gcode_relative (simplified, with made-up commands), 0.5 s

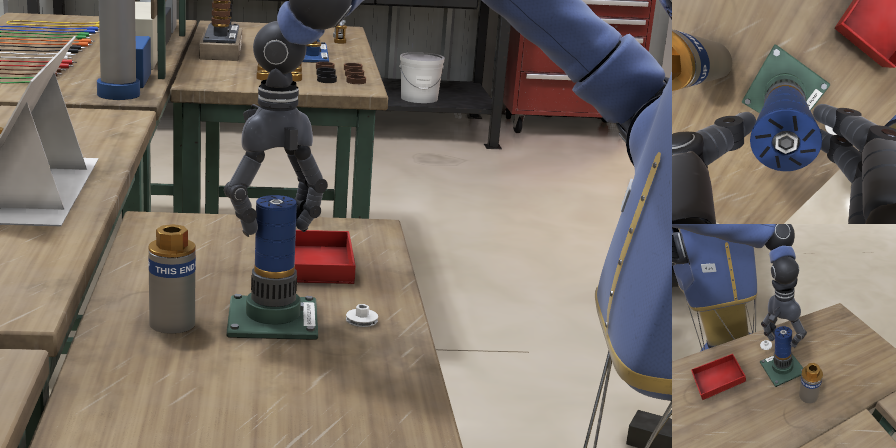R 711 121 172, 0 0 -100, -79 -61 0, 61, tips 0 -42 176, 15 41 178, -15 41 178. Camera 491 1727 750, 7 -94 -34, -99 -9 5

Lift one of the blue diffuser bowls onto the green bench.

G91 G1 X-0.3 Y-0.2 Z9.4 A0.0 B0.0 C0.0 S40.2
M100 (thumb) 0.0 8.0 -0.7
M100 (index) 0.0 -6.0 -0.8
M100 (middle) 0.0 -5.9 -0.8
